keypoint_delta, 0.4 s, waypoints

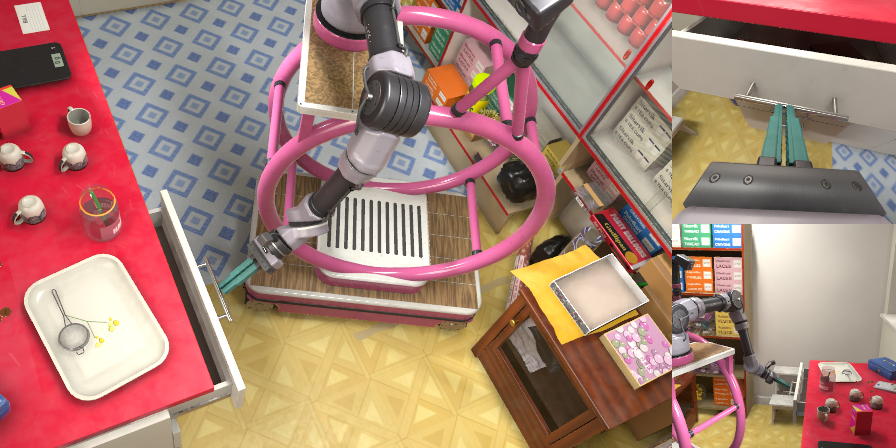R -15 1402 713, -70 51 -50, -56 3 83, 4. Camera 1442, 14 83 54, 99 -17 0

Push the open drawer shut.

R416503462502497495497498502
